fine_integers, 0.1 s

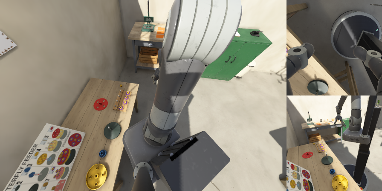R 346 -248 322, -1 -1 -100, -97 -22 1, 69, tips 0 -48 176, 30 117 163, 0 44 178, -30 117 163. Base. Camera -1 121 943, 46 -28 -85, -52 -85 0
34644,-24811,32160,24515,-19504,-21,6850,0,-4750,17565,3034,11743,16325,0,4430,17757,-3034,11746,16323,0,0,0

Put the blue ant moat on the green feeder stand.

37071,-21232,32211,26058,-17553,-26,6827,0,-4732,17540,3034,12148,15940,0,4473,17762,-3034,12151,15938,17,0,-6
